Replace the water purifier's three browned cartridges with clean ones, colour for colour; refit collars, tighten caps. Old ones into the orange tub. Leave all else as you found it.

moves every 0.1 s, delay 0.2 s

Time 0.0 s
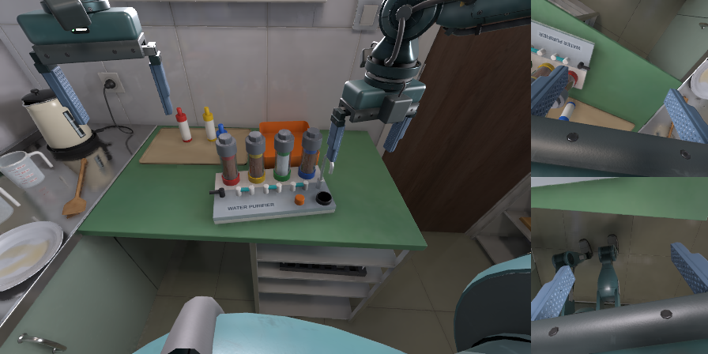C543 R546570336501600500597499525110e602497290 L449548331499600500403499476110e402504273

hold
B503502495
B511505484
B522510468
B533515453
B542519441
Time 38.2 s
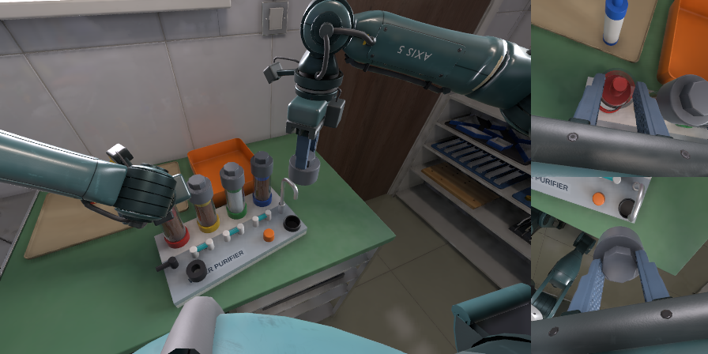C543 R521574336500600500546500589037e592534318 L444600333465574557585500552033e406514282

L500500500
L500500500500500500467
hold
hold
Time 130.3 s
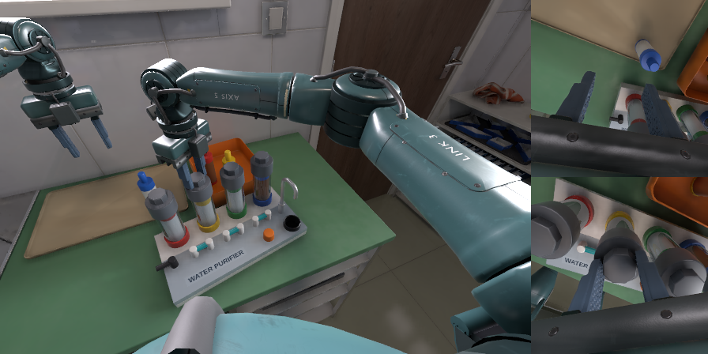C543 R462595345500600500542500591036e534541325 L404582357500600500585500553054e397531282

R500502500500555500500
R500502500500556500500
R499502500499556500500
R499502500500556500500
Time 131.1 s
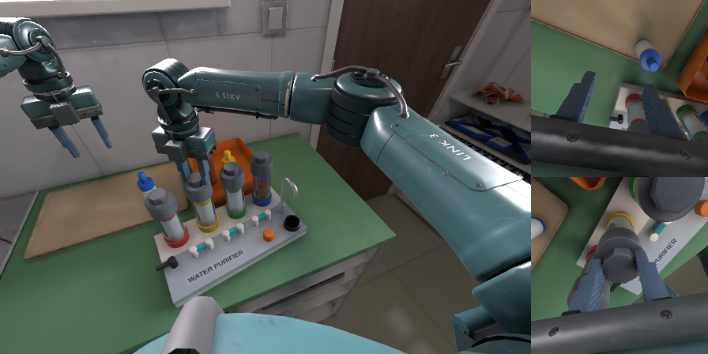C543 R462595345500600500595500468036e534541325 L404582357500600500585500553054e396531282

R497501500500556500500 Le501497501
R497501500500556500500
R497501500500557500500
R496501501500557500500
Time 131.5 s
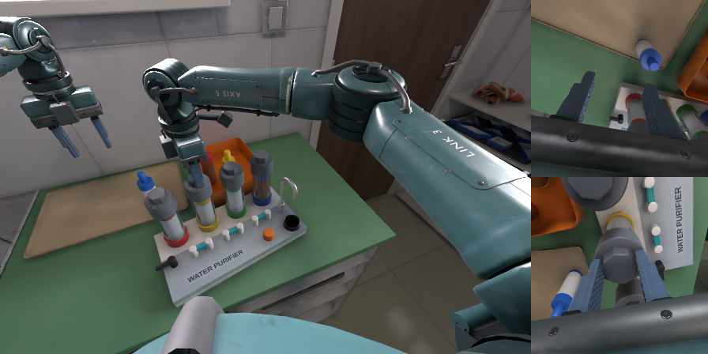C543 R462595345500600500541500409036e534539325 L404582357500600500585500553054e397531282

R496501501500556500500
R496501501500556500500 L499501501
R497501501500557500500
R497501502500557500500
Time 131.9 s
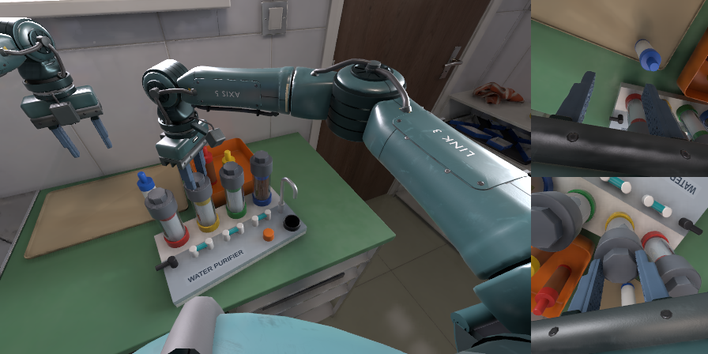C543 R462595344501600500460500408036e534539325 L404582357500600500585500553054e397530282

R497501502501556500500
R497501502501556500500
R498501503501557500500
R498501503501557500500
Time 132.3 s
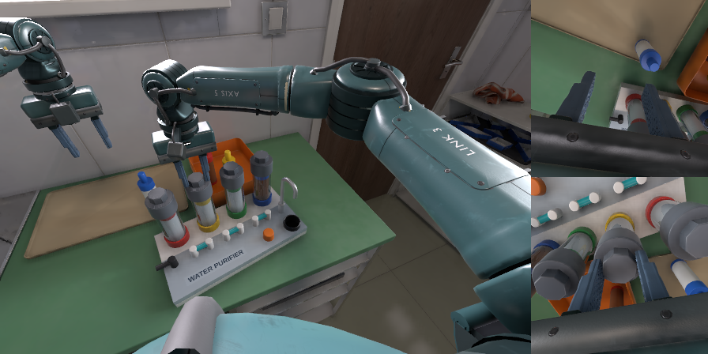C543 R462595344501600499405501467036e534538325 L404582357500600500585500553054e397530282

R498501503501556500500
R499501503501556500500
R499501503500557500500
R499501503500557500500
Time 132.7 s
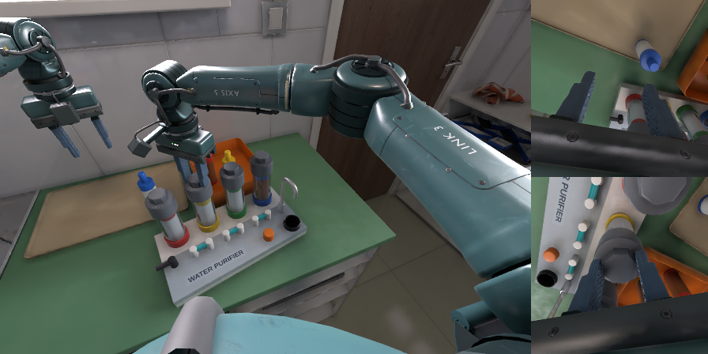C543 R462596344500600500412500548036e534537325 L404582357500600500585500553054e397530282

R499500503500557499500
R499500503500553499510
R500500502500533499509
R500500501499512500500
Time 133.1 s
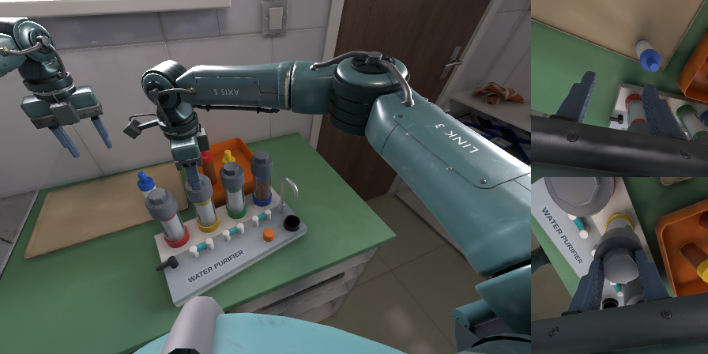C543 R462596344500600500476500597037e534536324 L404582357500600500585500553054e397530282

hold
R500500500500497500500
R500500499500478500500
R500500499500458500500
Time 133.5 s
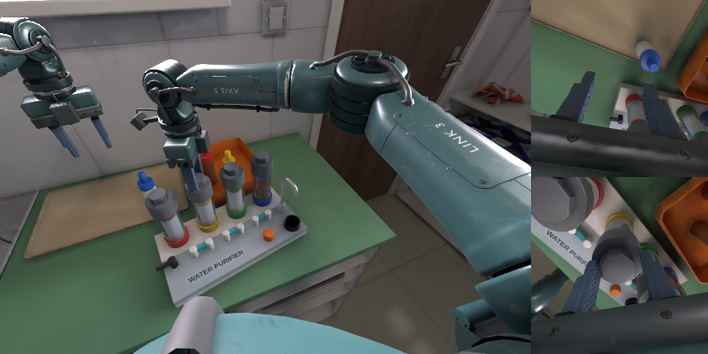C543 R462596345500600500495500600045e534536324 L404582357500600500585500553054e397530282

R500500500500449500500
R500501500501447500500
R500500500500447500500
R500500500500447500500
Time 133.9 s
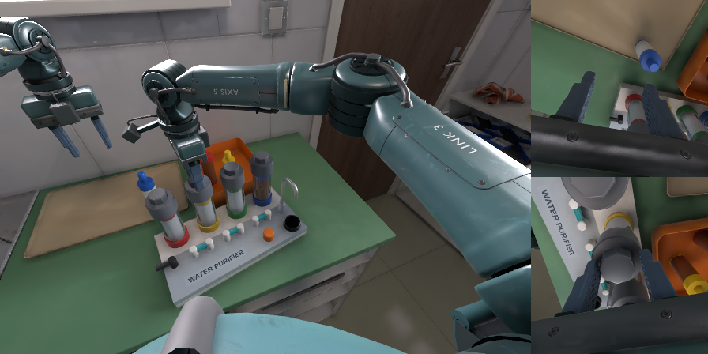C543 R462596345500600500439501579045e534536324 L404582357500600500585500553054e397530282

R500500500500447501500
R500501500500447501500
R500500500500447500500
R500500500500447500500
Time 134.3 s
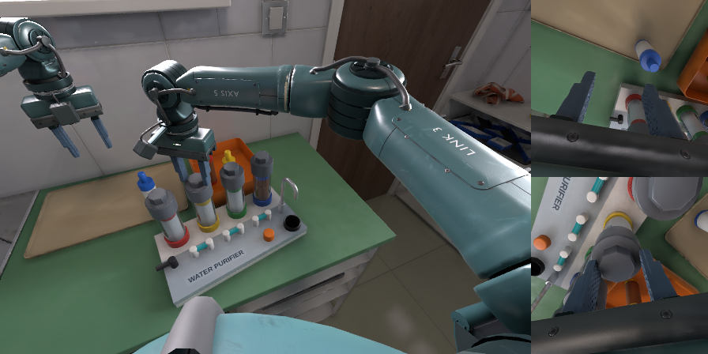C543 R462596345500600500401500512045e534538324 L404582357500600500585500553054e397530282

R500500500500447500500
R500500500500447501500
R500500500500447501500
R500500500500447500500
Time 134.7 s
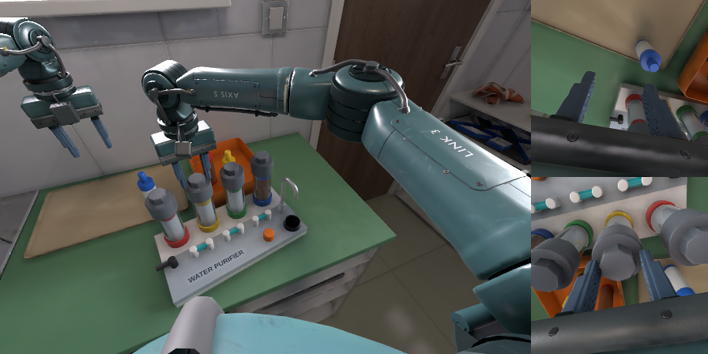C543 R462596345500600500421500438045e534539324 L404582357500600500585500553054e397530282

R500500500500447500500
R500500500500447501500
R500500500500447501500
R500500500500447500500
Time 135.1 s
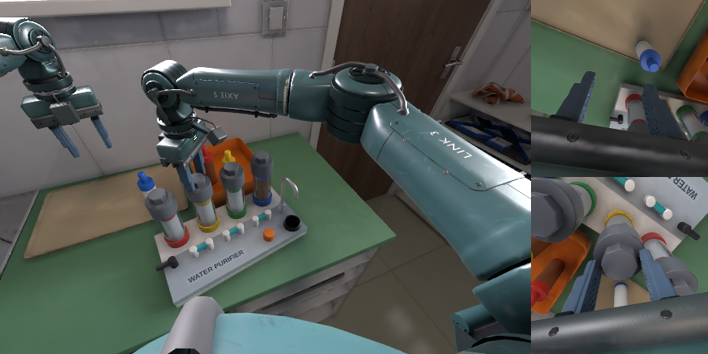C543 R462596345500600500489500401045e534540324 L404582357500600500585500553054e397530282

R500500500500447500500
R500500500500451500500
R500500500500469500500
R500500500
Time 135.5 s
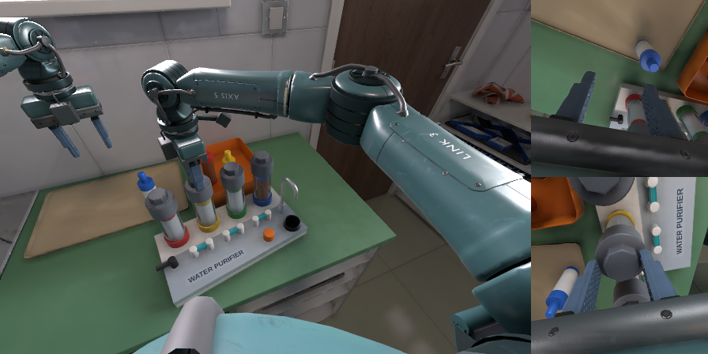C543 R462596345500600500562499422045e534540324 L404582357500600500585500553054e397530282

R500500500500498500500
hold
hold
R500500500500501500460
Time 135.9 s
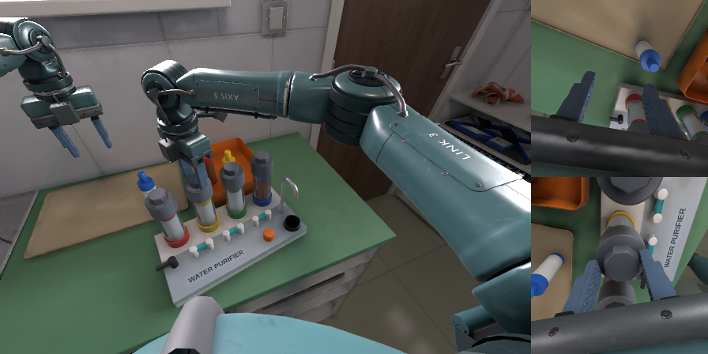C543 R462596345501600500576499435045e534541324 L404582357500600500585500553054e397530282

R500500500500500500460
R500500500500500501460
R498500502500500501490
R498500501501504501490
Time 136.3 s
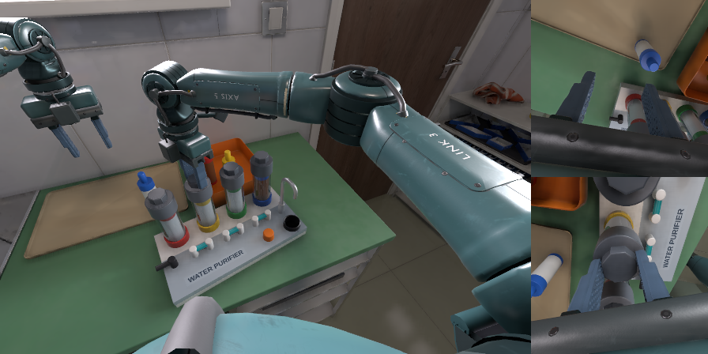C543 R462596344501600499576499435037e533541325 L404582357500600500585500553054e397530282

R498500501501522501490
R498500502500542501500
R499500501501551501500
R499500501501553500500
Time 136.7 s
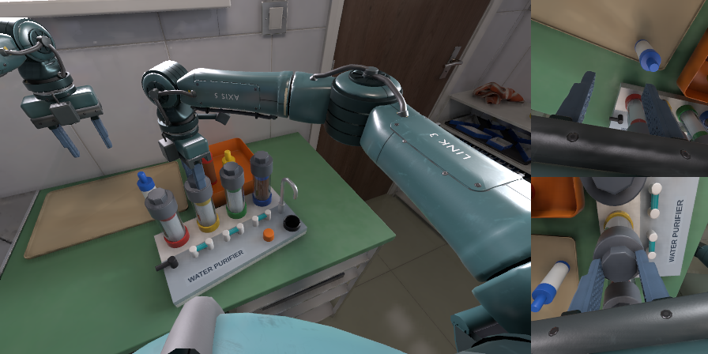C543 R462596344501600499560499420036e534540325 L404582357500600500585500553054e397530282

R499500501500554500500
R499500501501554500500
R499500501501554500500
R499500501500553500500
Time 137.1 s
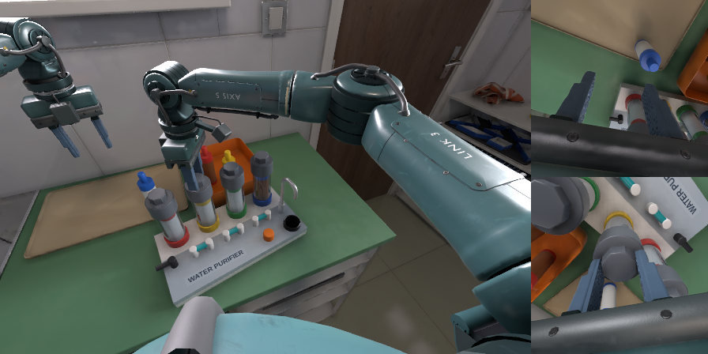C543 R462596344500600499485499401036e534540325 L404582357500600500585500553054e397530282

R499500501500553500500
R499500501500554500500
R499500501500554499500
R499500501500553499500
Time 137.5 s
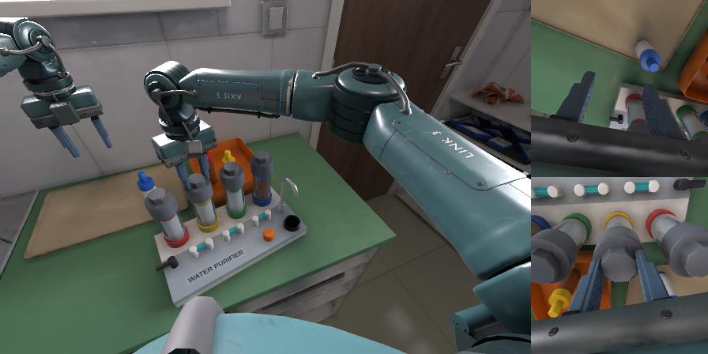C543 R462596344499600500419499441036e535540325 L404582357500600500585500553054e397530282

R499500501500553499500
R499500501500554499500
R500500501500554499500
R500500501500553499500
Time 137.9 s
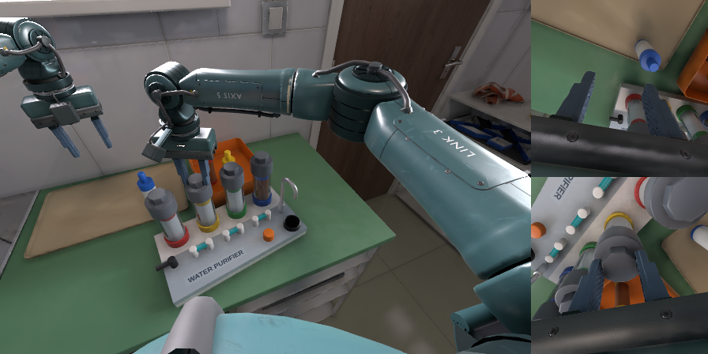C543 R462596344499600500401499515036e535539325 L404582357500600500585500553054e397530282

R500500501499553499500
R500500501499554499500
R500500501499554499500e497495499
R500500501499550499510
